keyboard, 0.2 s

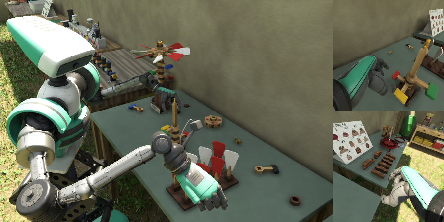R 112 584 564, 33 91 25, 61 0 -80, 32, tips 15 14 124, 16 79 126, 6 43 74, -10 40 66, -21 39 60. L 11 706 1293, 17 82 -55, -98 8 -19, 34, tips 15 -13 124, 15 -80 126, 7 -43 71, -10 -41 61, -21 -40 55. Base. Camera 1629, -1 48 88, 100 3 0

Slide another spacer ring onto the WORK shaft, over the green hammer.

L> d7 r4 w24 i1 q13 l3 z2 middle 0 0 1 ring 0 0 4 little 0 1 4
